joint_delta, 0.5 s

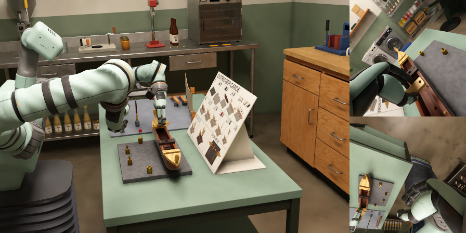R joints 66 124 -41 92 -59 123 -94, 404 -386 318, 31 93 -20, -43 -5 -90, 20, tips 13 23 105, 20 55 105, 5 56 105. L joints 93 51 -55 89 131 -84 -8, 561 47 134, 1 -2 -100, -3 100 -2, 16, tips 13 -23 105, 20 -53 106, 6 -52 105. Torso joints 132. Base. Camera 356 -1330 626, 17 93 -32, 98 -20 -5

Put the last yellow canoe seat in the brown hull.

R500500500500500500499501t500500500m500500500 L480463496472484502451485t500493499i500503499m500503499 B500500500
